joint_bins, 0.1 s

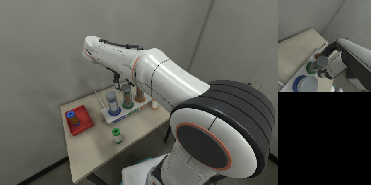R joints -24 -4 102 -67 98 62, 529 70 208, 1 1 -100, 47 -88 0, 75, tips 21 18 176, 34 114 178, 9 115 178, -14 57 94, -30 55 85. Torso joints 315. Camera 21 134 609, 72 -21 -67, -28 -96 0

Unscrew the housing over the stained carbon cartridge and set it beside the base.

128 133 122 123 141 133 140 128 128 128 128 128 128 128 128 128 128 128 128 128 128 128 128
